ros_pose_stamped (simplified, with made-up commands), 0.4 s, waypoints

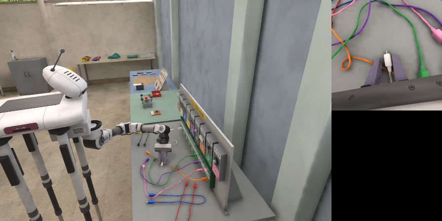R 637 -135 18, -29 -65 -70, -91 42 -1, 24. Base. Camera 375 -1157 879, 26 87 -42, 95 -30 -4
pose: {position: {x: 0.6374, y: -0.1352, z: 0.0175}, orientation: {x: 0.496, y: -0.779, z: 0.211, w: 0.322}}
gripper: {position: 0.0241}
base: {forward: 0.0000, left: 0.0000, turn_left: 0.000}

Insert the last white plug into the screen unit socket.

pose: {position: {x: 0.6371, y: -0.1365, z: 0.0137}, orientation: {x: 0.497, y: -0.779, z: 0.206, w: 0.322}}
gripper: {position: 0.0001}
